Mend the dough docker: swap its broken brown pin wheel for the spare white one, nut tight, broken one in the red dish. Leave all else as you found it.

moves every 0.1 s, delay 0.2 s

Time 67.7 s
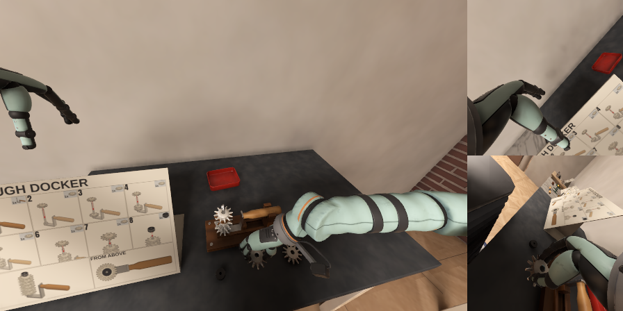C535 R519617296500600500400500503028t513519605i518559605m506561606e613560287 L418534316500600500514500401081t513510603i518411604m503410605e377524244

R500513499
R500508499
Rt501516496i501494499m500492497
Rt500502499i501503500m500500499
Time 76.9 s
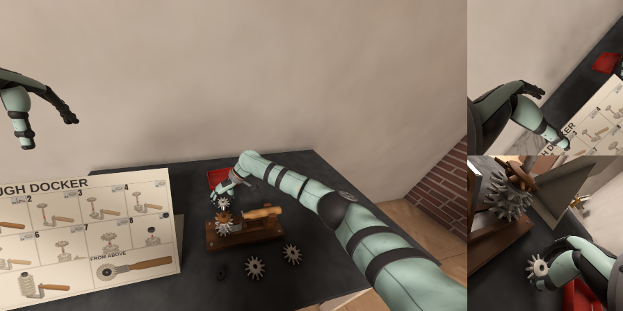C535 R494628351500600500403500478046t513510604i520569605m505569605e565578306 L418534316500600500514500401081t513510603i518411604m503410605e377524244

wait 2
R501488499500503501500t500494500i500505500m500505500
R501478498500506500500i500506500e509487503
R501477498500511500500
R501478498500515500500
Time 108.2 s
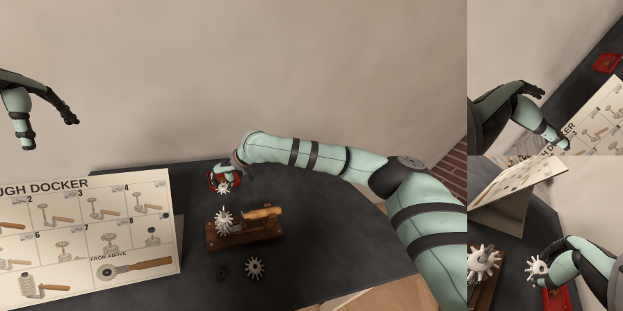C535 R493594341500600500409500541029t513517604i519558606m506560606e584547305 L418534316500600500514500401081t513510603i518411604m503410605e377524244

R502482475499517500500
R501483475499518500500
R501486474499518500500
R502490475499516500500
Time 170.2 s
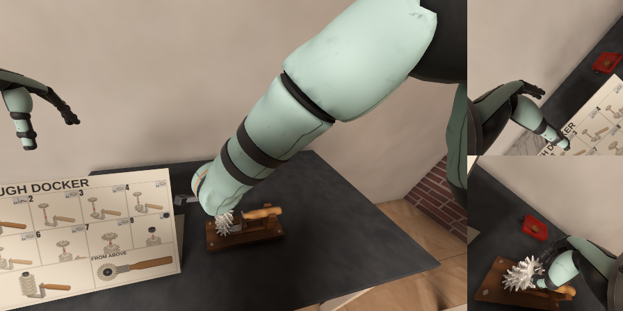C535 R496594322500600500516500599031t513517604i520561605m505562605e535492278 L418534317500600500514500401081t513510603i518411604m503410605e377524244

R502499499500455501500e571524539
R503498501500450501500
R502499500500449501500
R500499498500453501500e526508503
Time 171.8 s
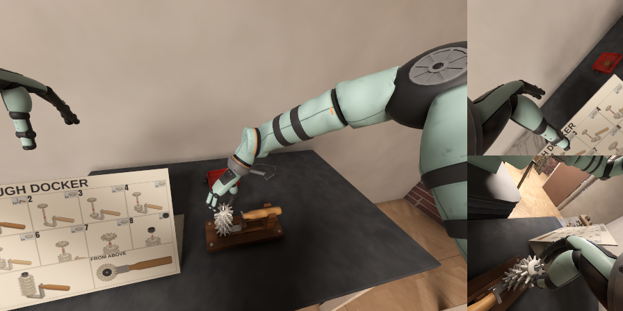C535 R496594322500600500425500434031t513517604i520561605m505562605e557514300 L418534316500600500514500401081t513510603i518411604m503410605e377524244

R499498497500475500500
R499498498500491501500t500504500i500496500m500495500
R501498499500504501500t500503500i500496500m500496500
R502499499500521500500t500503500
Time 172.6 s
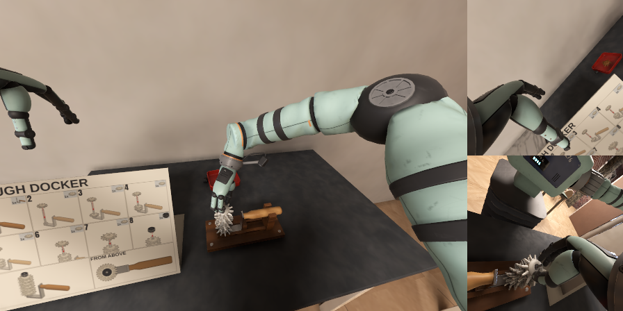C535 R496594322500600500432500427020t513522604i520556605m505554605e560513300 L418534316500600500514500401081t513510603i518411604m503410605e377524244

R501498499500553501500t500506499i500497500m500497499
R501498499500553501500t501512497i499494499m499494498
R500498499500552500500t500499500i500501500m500502500
R501499499500552500500t500495502
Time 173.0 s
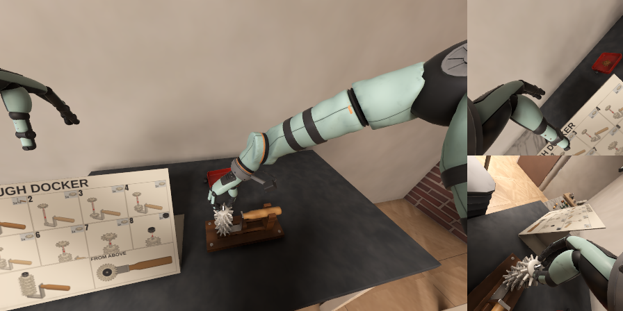C535 R495594322500600500400500500013t513527603i520553605m505552605e564502292 L418534316500600500514500401081t513510603i518411604m503410605e377524244

R501498499501553500500
R501498499501553500500e452481474
R501498500501553499500t500499500e452489477
R501499500501553499500e457496482
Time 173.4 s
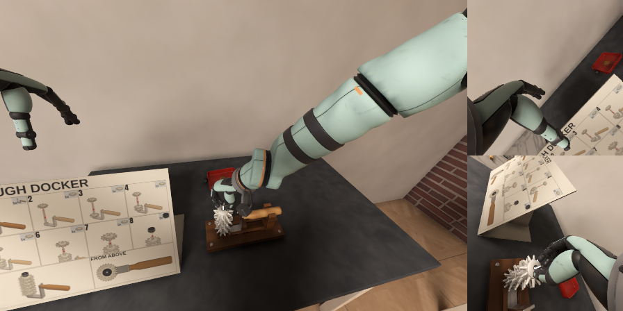C535 R495594322499600499430500572017t513524605i520554605m505554605e549491281 L418534316500600500514500401081t513510603i518411604m503410605e377524244

R501499499501552499500e466504492
R502499498500541499500t500494500i500505500m500506500e480508502
R502499497499524499500i500506500m500507500e492508507
R502499498500511499500t500494500
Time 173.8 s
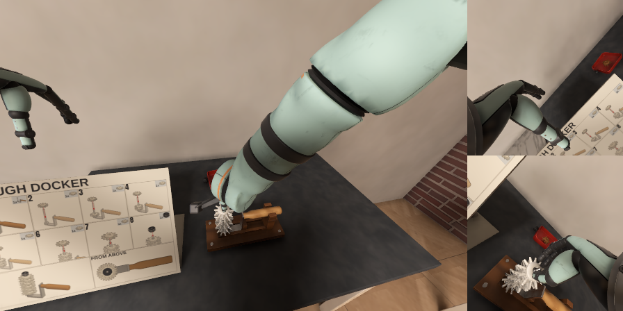C535 R495594323499600500501500600018t513524605i520555605m505554605e536492278 L418534317500600500514500401081t513510603i518411604m503410605e377524244

R502499498500504500500t500497500e499504503
Re501504504
hold
hold
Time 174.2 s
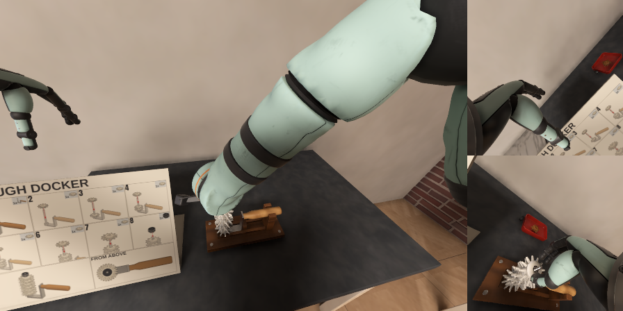C535 R496594322499600500517501598030t513518605i520560605m505561605e535493279 L418534316500600500514500401081t513510603i518411604m503410605e377524244

R501494499e504501503
R501487499e513500505
R501483499e518499506
R501481499e519500507
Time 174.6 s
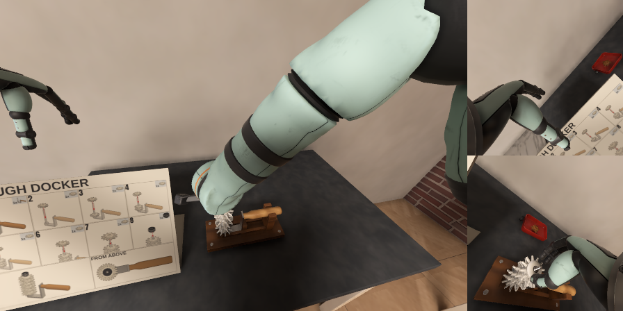C535 R496593322499600500517500598031t513518605i520561605m505561605e538492279 L418534317500600500514500401081t513510603i518411604m503410605e377524244

R501485499e514500505
R501493499e506502503
Re501502502
hold
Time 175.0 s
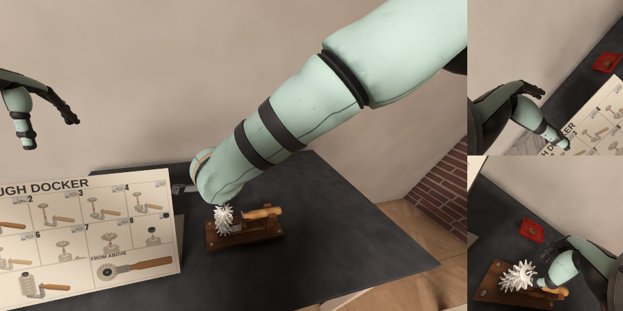C535 R495586322499600500517500598031t513518605i520561605m505561605e544492281 L418534316500600500514500401081t513510603i518411604m503410605e377524244

hold
R502499499 B502505500
B508517500
B514530500
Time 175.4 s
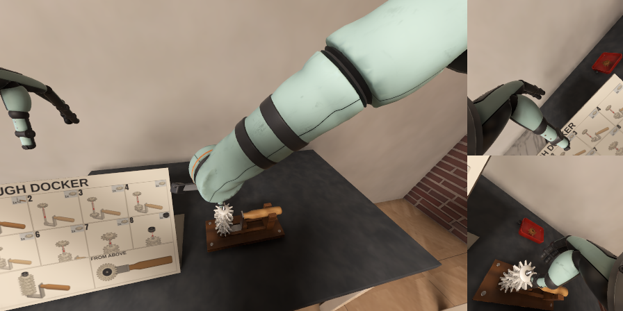C535 R495586322499600500517500598031t513518605i520561605m505561605e543491281 L418534316500600500514500401081t513510603i518411604m503410605e376524244

R493500502500500499500 B517536500
B516534500
B511524500
hold
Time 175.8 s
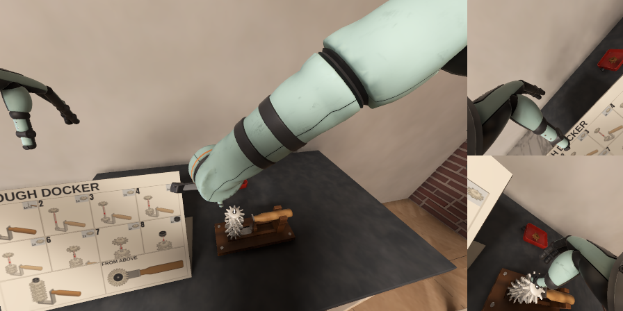C535 R495586323500600500517500599031t513518605i520561605m505561605e542492281 L418534317500600500514500401081t513510603i518411604m503410605e375524245

hold
R511497496
hold
hold
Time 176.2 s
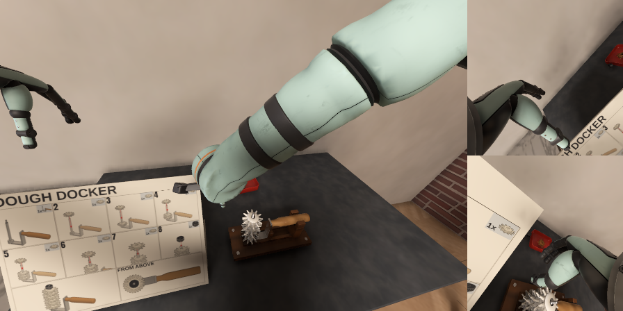C535 R497586322499600500517500598031t513518605i520561605m505561605e545491280 L420533316500600500514500401081t513510603i518411604m503410605e377524245

hold
hold
hold
hold
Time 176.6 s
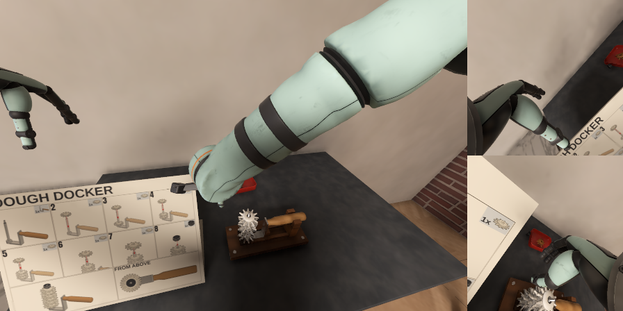C535 R496586322500600500517500599031t513518605i520561605m505561605e545491280 L418534317501600500514500401081t513510603i518411604m503410605e378524244

hold
Ri500501500
Rt500496501i500506502m499495497
Rt500487501i497516502m499485487
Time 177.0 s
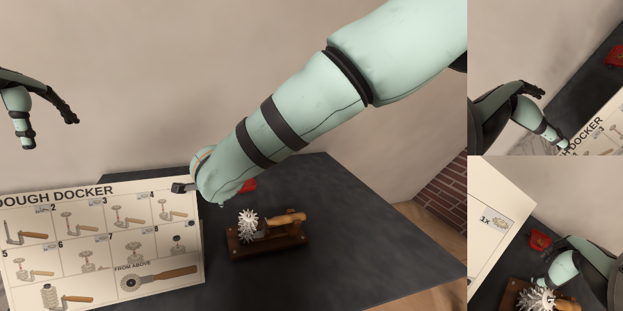C535 R495586322499600500517500599031t513518605i520561605m505561605e543491281 L418534316500600500514500401081t513510603i518411604m503410605e376524244

Rt500478500i496523500m499477471
Rt500476498i495522497m500481466
Ri495513496m501490472
Rm501498488
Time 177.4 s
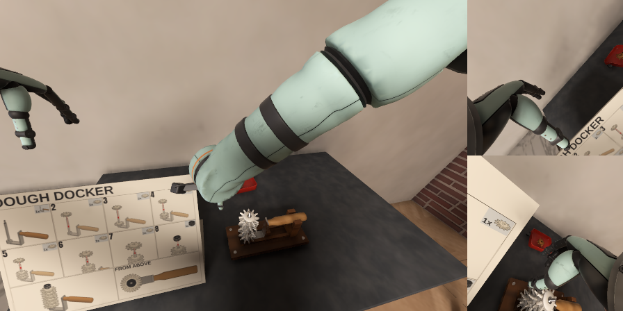C535 R496586322500600500517500598046t513502606i517580607m504542585e544491280 L418534316500600500514500401081t513510603i518411604m503410605e377524244

Ri498502499m501499494
Rm500500497
Rm500500497
hold
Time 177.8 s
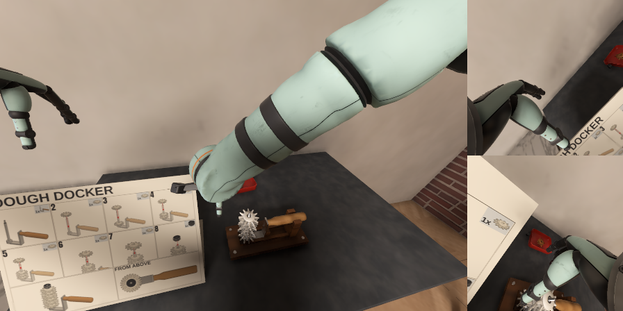C535 R495586322500600500517500598060t513490603i513589604m505536565e544491281 L418534316500600500514500401081t513510603i518411604m503410605e377524244

R501494500t500503501i500491502
R500483502500498499500t500509501i500485502e514502506
R499474509500497498500t500511501i500484501e524508514
R498476525500496497500t500512500i500488500e519513518
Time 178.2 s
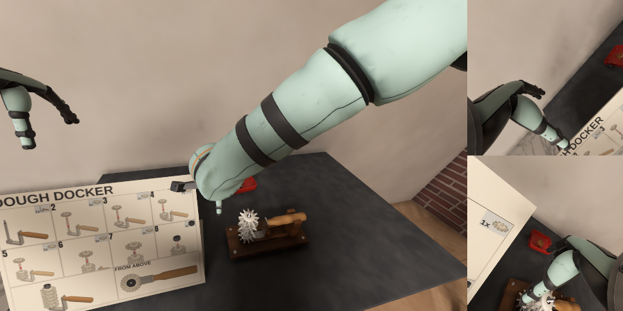C535 R495583323500600500516500599054t513493604i513581605m505537563e547491281 L418534316500600500514500401081t513510603i518411604m503410605e377524244

R495484539500495497500t500511500i500496500
R493494546500495497500t500504500i500499500
R492503548501494497500t500504500i500493499m500500499
R492508548501494497500i500497500
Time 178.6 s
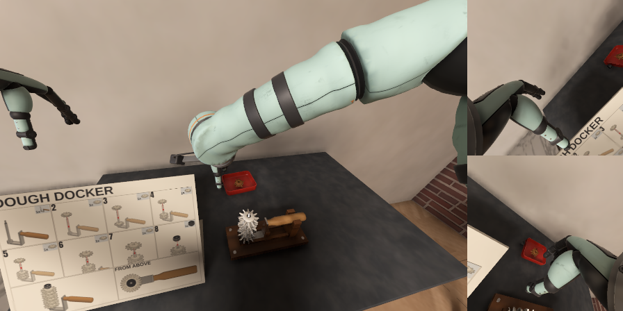C535 R493576339505600499509501600035t513506605i513571606m505537563e551499289 L418534317500600500514500401081t513510603i518411604m503410605e377524244

R493511547501495497500t500504500
R494516545502495497500t500501500i500500501
R494523542502494497500t500506500i500494500m500500499
R495532536501494497500t500502500i500501500m500500501
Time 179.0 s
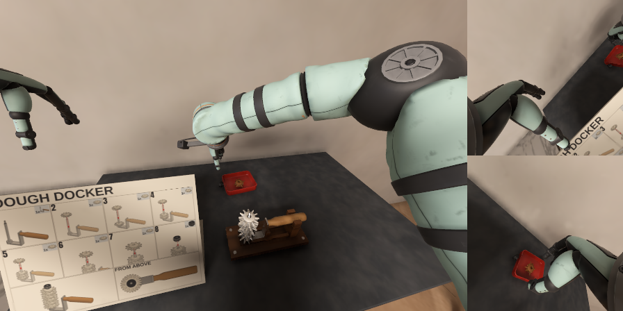C535 R490582360511599499501501600031t513508605i513568606m505537562e545513299 L418534316500600500514500401081t513510603i518411604m503410605e377524244

R495539529501494497500t500501500m500500501
R496543522502494497500m500500501
R497545515502495497500
R499545508502495498500e485536504
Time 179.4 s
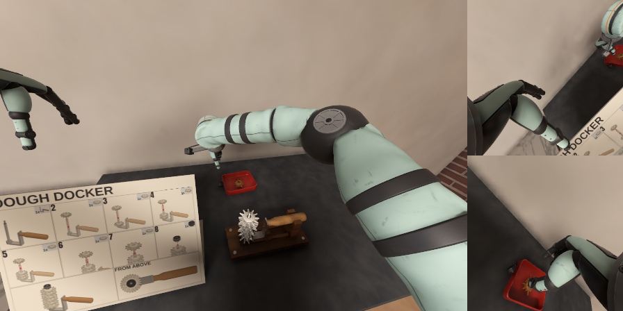C535 R488598374517599500493501600029t513510605i513568606m505537563e538532305 L418534316500600500514500401081t513510603i518411604m503410605e377524244

R499540503502495498500
R499529500
R500518499501498499500
R501508498
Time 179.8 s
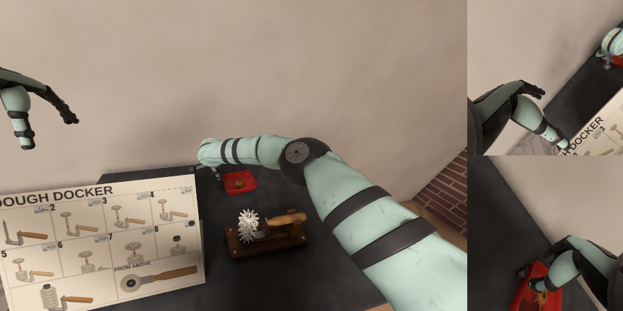C535 R487616377520598502487500599030t513510605i513569606m505537563e534544306 L418534316500600500514500401081t513510603i518411604m503410605e377524244

hold
hold
R501498499
hold
R501500499500501500500t500504500i500496500
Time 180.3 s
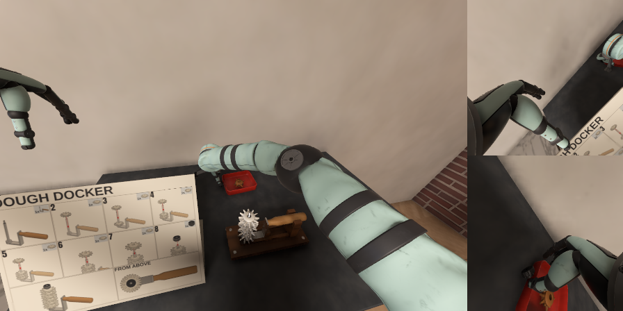C535 R487618377521598503486500599030t513510605i513569606m505537563e533546306 L418534316500600500514500401081t513510603i518411604m503410605e377524244

R502506499500504499500i500497500
R503512500500506498500t500501500i500499500
R503514500501504498500t500501500i500499500
R503513499501502499500t500505499i500494499m500500499
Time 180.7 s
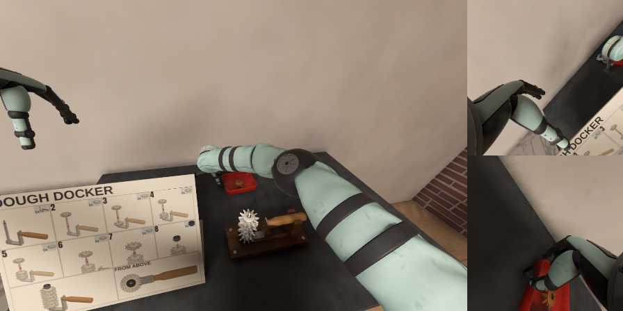C535 R487621377523597501491501600026t513513605i513566606m505537563e531550305 L418534316500600500514500401081t513510603i518411604m503410605e377524244

R504509499t500500499i500499500m500500499
R504506498t500501500m499500500
R503505498i500502500m500500501
R502504498
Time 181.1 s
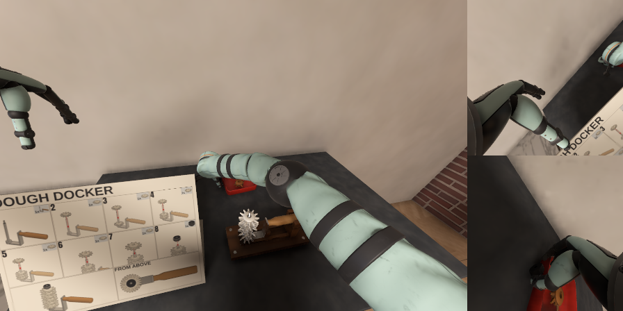C535 R488627377524597502493500600023t513514604i513564605m505537562e530554304 L418534316500600500514500401081t513510603i518411604m503410605e377524244

R502501499
R502499499
hold
Rt500504500i500497500
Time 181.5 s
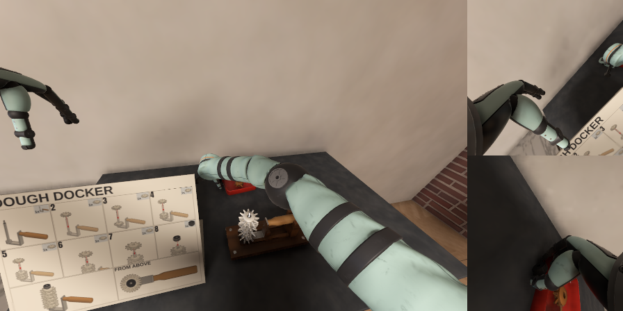C535 R489628377524597502493500600024t513514604i513565605m505537563e529556304 L418534316500600500514500401081t513510603i518411604m503410605e377524244

Rt500505500i500491500
Rt500505500i500490500
Rt500505500i500496500
Rt500504500i500498500
Rt500503499i500497499m500500499
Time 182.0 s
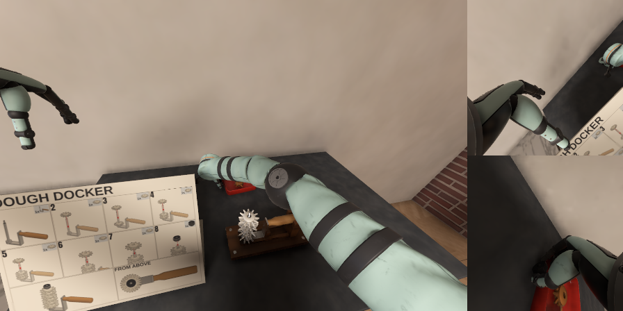C535 R489628378524597502493500600016t513519605i513557605m505537563e529556304 L418534316500600500514500401081t513510603i518411604m503410605e377524244

Rt501506498i501492498m500500497
Rt501508498i501490497
Ri501491498m500500497
Rt501509498m500500497
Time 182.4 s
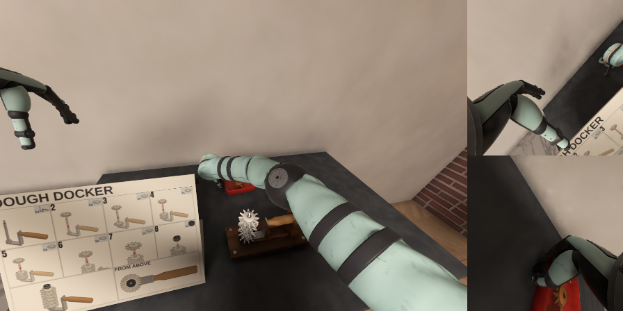C535 R489628378524597502493500600014t513520604i513556605m505537561e529556304 L418534316500600500514500401081t513510603i518411604m503410605e377524244

hold
Rm500500497
hold
hold
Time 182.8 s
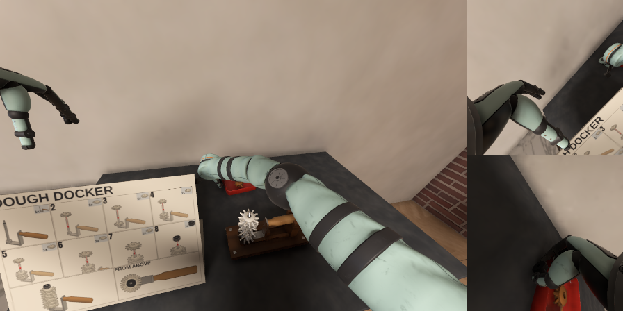C535 R489628378524597502493500600013t513520604i513556605m505537557e529556304 L418534316500600500514500401081t513510603i518411604m503410605e377524244

Rt500508499i501491498m500500498
hold
R502498497
Rm500501498
hold
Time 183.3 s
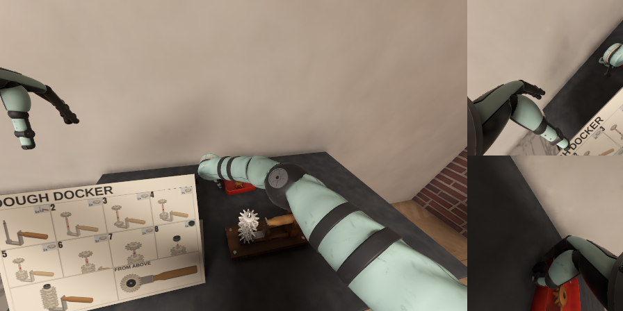C535 R489628377524597502493500600014t512520604i513556605m505537555e530555304 L418534316500600500514500401081t513510603i518411604m503410605e377524244

hold
R501493498
R500487498
R500482498
R500477498
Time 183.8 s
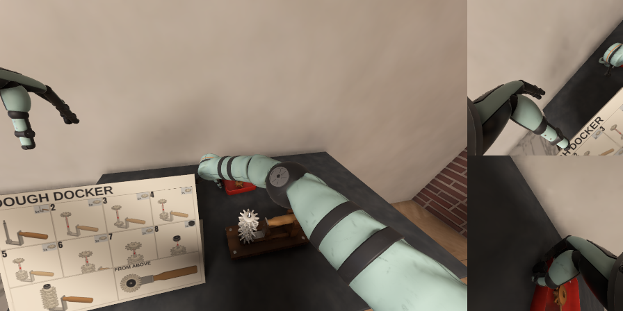C535 R489627377524597502493500600014t512520604i513556605m505538553e530553305 L418534316500600500514500401081t513510603i518411604m503410605e377524244

R500476498e499486499
R500478498
R500486498
hold
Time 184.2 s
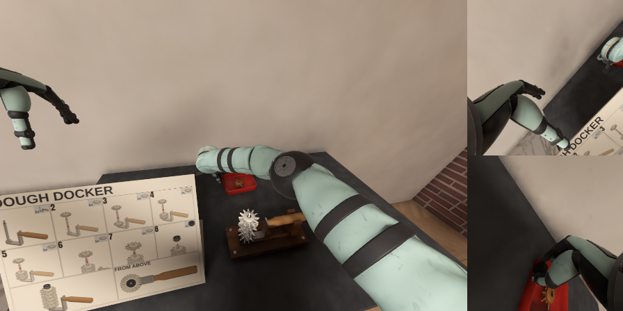C535 R488618377524597502493500600014t512520604i513556605m505538553e531546305 L418534316500600500514500401081t513510603i518411604m503410605e377524244

R502498499
hold
hold
hold
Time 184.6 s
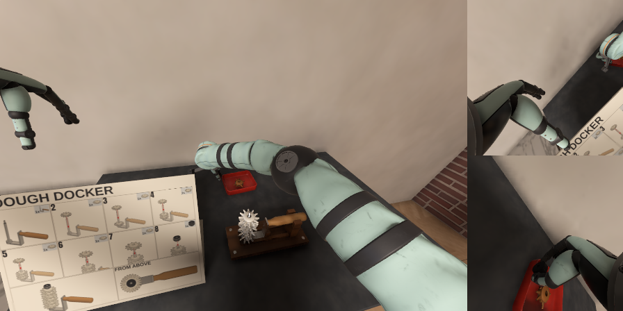C535 R488616377524597502493500600014t512520604i513556605m505538553e531546305 L418534316500600500514500401081t513510603i518411604m503410605e377524244

R513494498500499507500
R525491496499498514500
R530490495498498517500t502509498i501492498
R532491495499498518500
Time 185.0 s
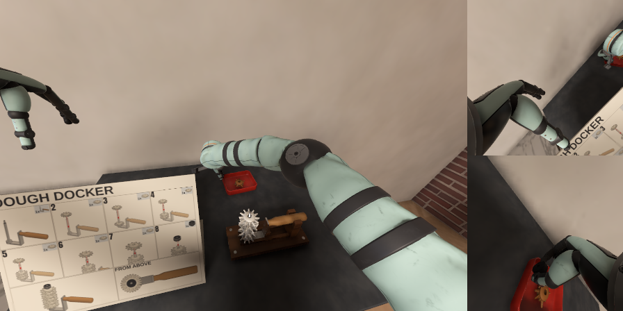C535 R493614377514599502492499600014t512520604i513556605m505538553e541540307 L418534316500600500514500401081t513510603i518411604m503410605e377524244

R532493495499498518500
R531495495498497517500
R531496495498497518500e546500497
R531498495498498518500
